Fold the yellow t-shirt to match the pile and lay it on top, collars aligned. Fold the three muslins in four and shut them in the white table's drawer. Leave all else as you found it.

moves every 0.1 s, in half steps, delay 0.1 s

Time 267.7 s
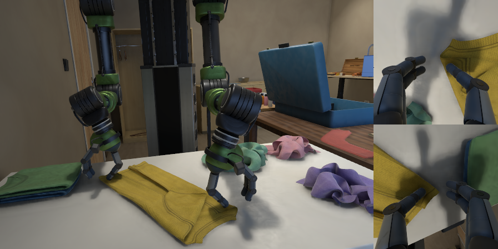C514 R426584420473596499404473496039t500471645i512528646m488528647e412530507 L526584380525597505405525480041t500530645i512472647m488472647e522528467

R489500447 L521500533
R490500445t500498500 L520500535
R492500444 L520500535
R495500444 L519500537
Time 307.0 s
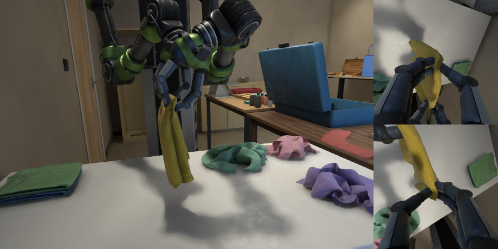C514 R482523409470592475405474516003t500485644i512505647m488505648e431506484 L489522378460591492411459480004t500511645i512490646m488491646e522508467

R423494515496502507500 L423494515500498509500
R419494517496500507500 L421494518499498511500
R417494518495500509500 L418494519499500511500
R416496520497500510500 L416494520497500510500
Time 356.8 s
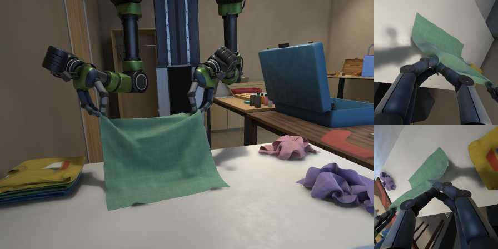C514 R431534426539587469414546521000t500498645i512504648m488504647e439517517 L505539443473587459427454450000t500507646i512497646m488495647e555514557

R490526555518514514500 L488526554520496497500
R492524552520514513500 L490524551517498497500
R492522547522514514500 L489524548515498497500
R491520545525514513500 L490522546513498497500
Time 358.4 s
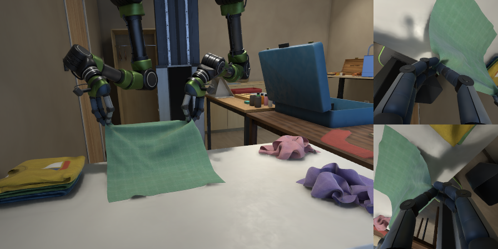C514 R426546449513599498417512554000t500498645i512504648m488504647e447516531 L500551466480596481427472438000t500507646i512497646m488495647e565510563

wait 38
R505506489498496499500 L505504491502502501500
R509510478499492497500 L509510482
R515514467499490497500 L514512473504504500500
R515514463500490496500 L514514469504506500500
R516516461500490496500 L515514467504508500500
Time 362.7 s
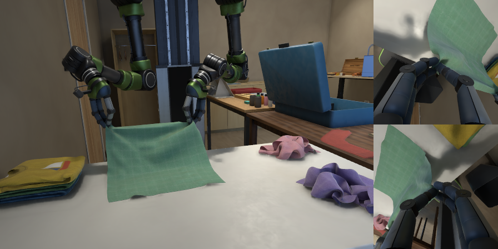C514 R427547446514599498415513551000t500498645i512504648m488504647e445516529 L501552463479596482426473438000t500507646i512497646m488495647e562511562

R516514459500490496500 L515516467504508500500
R517514457500488496500 L515514465506506501500
R518516455502486496500 L516514463507506499500
R519516454504484497500 L518514460507508499500
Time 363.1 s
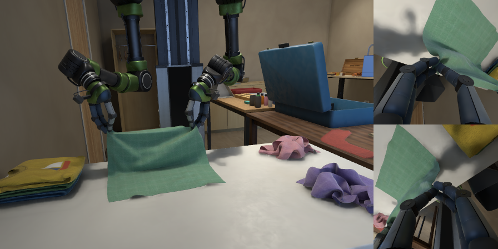C514 R430550439517599500412515545000t500498645i512504648m488504647e441517523 L504555457478597487424474441000t500507646i512497646m488495647e556514557

R518516451504484500500 L519516458509510500500
R519514449504484500500 L518514455512510499500
R520514447506484501500t500524485 L518514455512510499500
R520514447506482501500 L518514455512510499500
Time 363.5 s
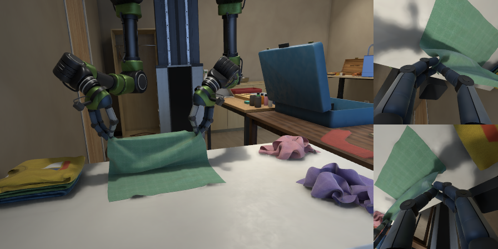C514 R434553430517598504408514537000t500498645i512504648m488504647e437517514 L507558450477597494420478444000t500507646i512497646m488495647e551516547

R518516446506482501500 L518516455512510499500
R517518448506482501500 L516516456512510499500
R517522450507482499500 L515518458512510499500
R517526450507482499500 L515522458511510501500
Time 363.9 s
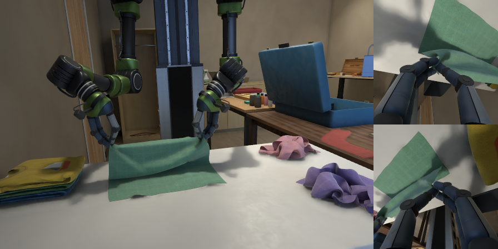C514 R437557420516598511405512527000t500498645i512504647m488504647e434516501 L510561441478597502417482447000t500507646i512497646m488495647e549517535

R516530452509482500500 L516526461511510501500
R515532454509482500500 L516530461511510501500
R516536456509482500500 L513530462511510501500
R515538458509482500500 L512532463509510500500
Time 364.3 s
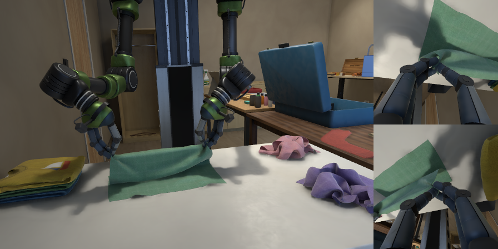C514 R440562411514597518402511517000t500498645i512504647m488504647e433513489 L512566434477597511414485452000t500507646i512497646m488495647e547517523

R513538462509482500500 L511532465509508500500
R511536465507484499500 L511532470509508500500
R509536469506488501500 L510532471509508500500
R509538473504490502500 L510532476509508500500
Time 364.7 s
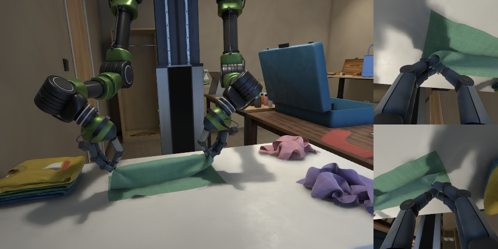C514 R442569404512596525401511506000t500498645i512504647m488504647e432507476 L514572427478596518411488456000t500507646i512497646m488495647e547515512

R510538476502494505500 L509530478509508500500
R509538478500496504500 L507530481509508500500
R507536481499496506500 L507530481509508500500
R506536483500496504500 L506530483508508502500
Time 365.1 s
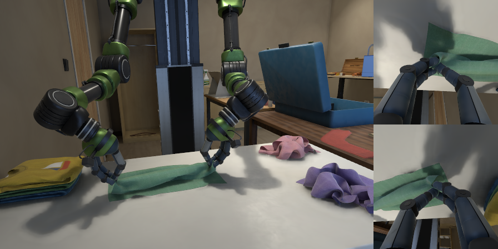C514 R444577399509595528400509502000t500498645i512503647m488504647e432502466 L516578423479594525409490460000t500507646i512497646m488495647e547512502

R505532485500496504500 L505526485506506501500
R503522490 L504516493504504500500
hold
R501500503499500502500
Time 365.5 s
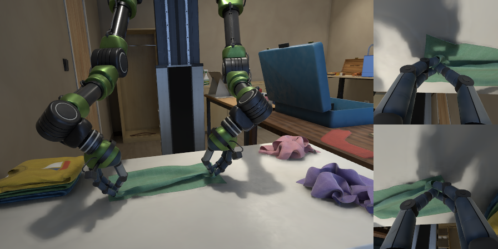C514 R445583395506596529400506500000t500498645i512503647m488504647e432497459 L516583420479593530408491463000t500507646i512497646m488495647e547509494

hold
hold
L502500501
hold
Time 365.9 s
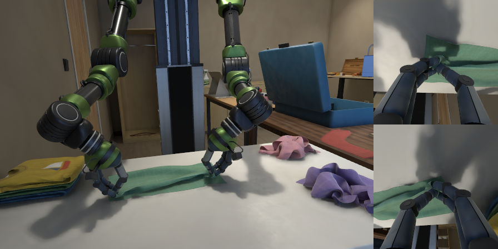C514 R445583395505596529400506500000t500498645i512503647m488504647e433497459 L516583420479593530407492463000t500507646i512497646m488495647e547509493

hold
hold
hold
hold
hold
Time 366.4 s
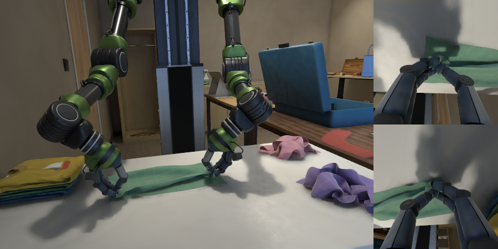C514 R445583395505596529400506500000t500498645i512503647m488504647e433497459 L517583420479593530407492463000t500507646i512497646m488495647e547509493

R499500506495500497500 L501500507492500498500
R496500512491500495500 L502502510486500497500
R495502518487502495500 L502502514479500496500
R495500518487502495500 L500502513478498495500
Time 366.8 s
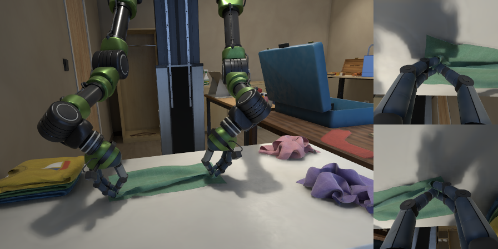C514 R445584396507596525400507500000t500498645i512503647m488504647e432499462 L517584421480595525407491463000t500507646i512497646m488496647e547510496

R497502519487502495500 L500504513478498495500
R497502514488500496500 L501504512478498495500
R499502511492500498500
hold
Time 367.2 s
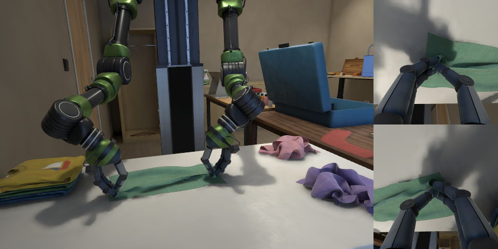C514 R444584399510598518401510500000t500498645i512503647m488504647e432504470 L517584422483598512408488464000t500507646i512497646m488496647e547514506

R499498502498500499500 L501500503
hold
hold
hold
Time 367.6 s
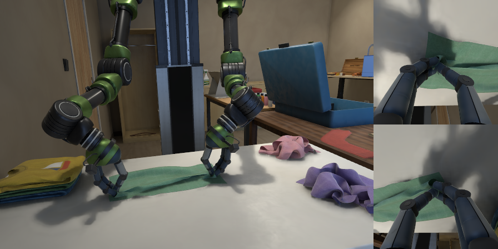C514 R444584399511598517401511500000t500498645i512503647m488504647e432505472 L516584422483598511408488464000t500507646i512497646m488496647e547514508

hold
R499498502t500523486m500480489 Lt500474485
R498498499t500514491i500489493m500488493 L504498502t500483490i500510494m500512493
Rt500496498i500505498m500504498 Lt500500497i500495499m500497498
R496498498t500483501i500516500m500515500 Lt500513499i500485500m500486499
Rt500482501i500514499m500514499 L504498502t500515500i500483501m500484500
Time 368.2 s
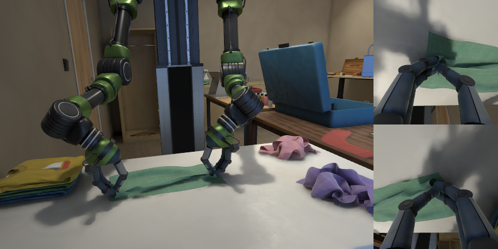C514 R444584399510598517401511500000t500496644i512507646m488506646e432505471 L517584423483598511408488464000t500508645i512494646m488494646e547514508

Rt500484501i500513500m500513500 Lt500513501
Rt500493500i500506500m500506500 Lt500505501i500494501m500494501
Li500499500
hold
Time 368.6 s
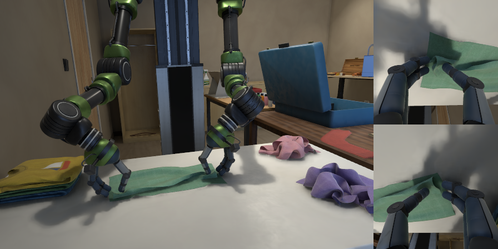C514 R443584398510598517401511500024t500479645i512520646m488520646e432505471 L517584423483598511407488464024t500521646i512480647m488480647e547514508

Rt500501500 Lm500501500
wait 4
R501496503
hold
hold
hold
R496492495 L507492495
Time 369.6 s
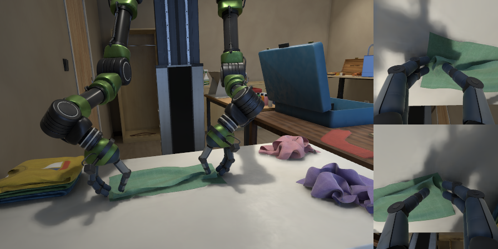C514 R443584399510598517401511500024t500479645i512520646m488520646e432505471 L517584423483598511407488464024t500521646i512480647m488480647e547514508

R493486487 L517486489
R492478485497500501500 L522476484496502498500
R494472490494498504500 L522472487496504495500
R498466499489498508500 L521464490492506489500
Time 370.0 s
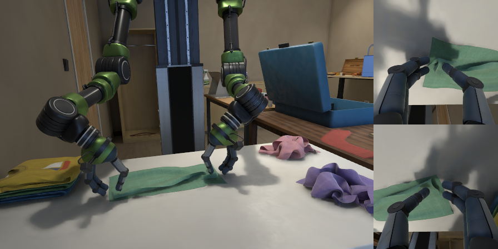C514 R442582396510598516401510500024t500479645i512520646m488520646e431504470 L520582420484598510407488465024t500521646i512480647m488480647e547514507

R501462503485496508500 L519460494489510486500
R504456505484496510500 L515458497489510483500
R504456505484496510500 L513456497489510483500
R504456505486498511500 L510458498489510486500
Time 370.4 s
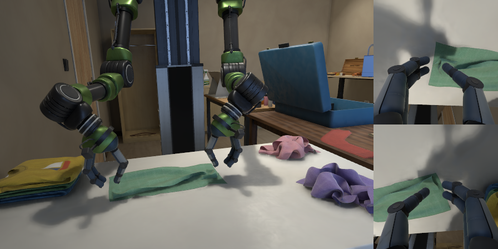C514 R442575396505600507400505497024t500479645i512520646m488520646e433507476 L523575419493600504405494470024t500521646i512480647m488480647e547514508

R504460505487498507500 L506460501490508488500
R504472502491498504500 L504474502495506493500
hold
hold
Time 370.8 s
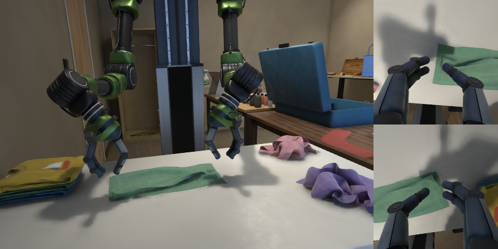C514 R443569396500600500400500495024t500479645i512520646m488520646e434510481 L524569418500600500403500475024t500521646i512480647m488480647e547515510

R499498502
hold
R500498504t500503500i500497500m500496500 L500498504t500496500i500504500m500504500
R502500514500496500500t500502500i500498500m500498500 L493500519t500495498i500504499m500504499
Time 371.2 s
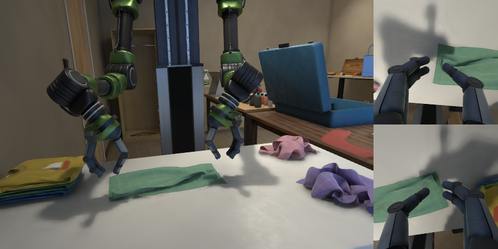C514 R442569396500600500400500495024t500479645i512520646m488520646e434510481 L524569418500600500403500475024t500521646i512480647m488480647e547515509

R502504526500490500500t500509497i500493498m500492498 L484504537500502500500t500497500i500503500m500503500
R504510536500486500500t500501500i500499500m500498500 L475510548t500495499i500503499m500504499
R504514540500484500500t500507497i500494498m500494498 L471514553500502500500t500500501i500501500m500501500
R503520542500482500500t500498502i500500501m500501501 L466520552501502498500
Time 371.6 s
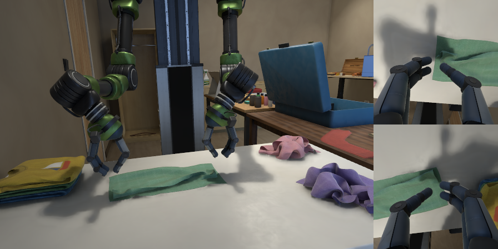C514 R443570400500600500401500489014t500485644i512516646m488515646e435511484 L521570424500600500403500476014t500516645i512484646m488485646e547516514

R504526545500482500500t500502500i500498500m500498500 L465524552501504498500m500499500
R505530547500486500500t500496502i500503501m500502501 L460530547
R507532548500490500500i500501501m500502501 L459534544
R507536544 L459538535
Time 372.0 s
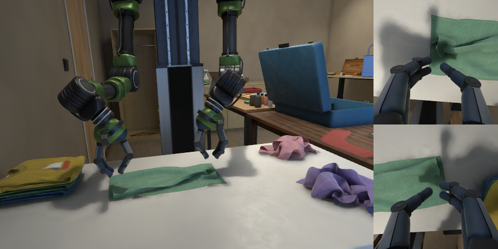C514 R443575408500600500402500480013t500484645i512515646m488514646e436513490 L514575433501600500403501478016t500517646i512484646m488484646e546517521

R504542536 L467542526
R503544515 L478544509
R504542497 L491540495
R505526491 L498526490
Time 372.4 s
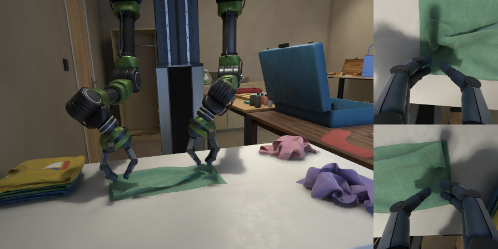C514 R444582413500600500402500478016t500483645i512516647m488516647e436515495 L509582437501600500403501478016t500517646i512484646m488484646e546517524

R503512495 L501512494
hold
hold
hold
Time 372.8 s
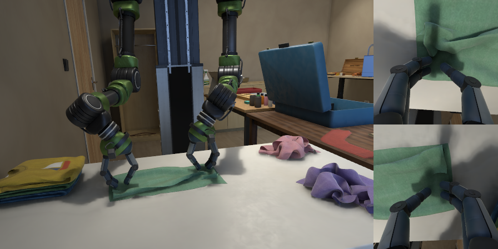C514 R445585412500600500402500478016t500483645i512516647m488516647e436514493 L509585435501600500403501478016t500517646i512484646m488484646e546517522

hold
hold
hold
R500500500
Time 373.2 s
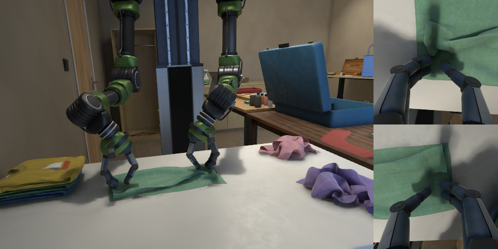C514 R445585412500600500402500478016t500483645i512516647m488516647e436514493 L509585435501600500403501478016t500517646i512484646m488484646e546517522

hold
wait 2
R504498493 L504500493
R505498482 L506500483
R506498474 L509498473
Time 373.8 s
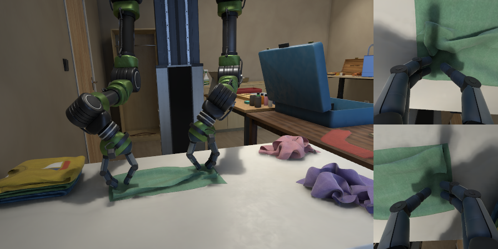C514 R445585412500600500402500478016t500483645i512516647m488516647e436514492 L509585435501600500403501478016t500517646i512484646m488484646e546517522

R507498470 L509498469
R508498471 L510498467
R507496468 L512500468
R507498468 L513498466
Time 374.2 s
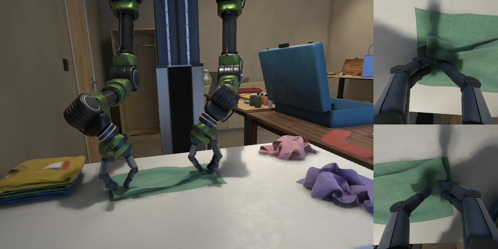C514 R446585406500600500402500478016t500483645i512516647m488516647e436512487 L511585430501600500403501478016t500517646i512484646m488484646e545516517

R508498466 L513498466
R508498466 L512498463
R509498464 L513498462
R507496463 L514498460
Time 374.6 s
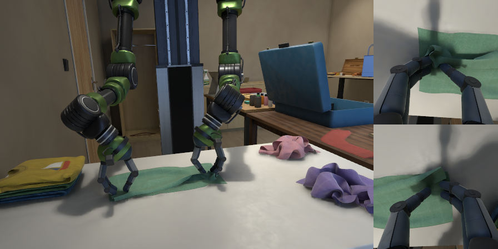C514 R447585400500600500402500478016t500483645i512516647m488516647e436510480 L513585423501600500403501478016t500517646i512484646m488484646e544515511

R507498463497502501500 L515498458
R508498462496504500500 L517498457
R508498457494508499500 L517498453
R508496457492508498500 L520498452
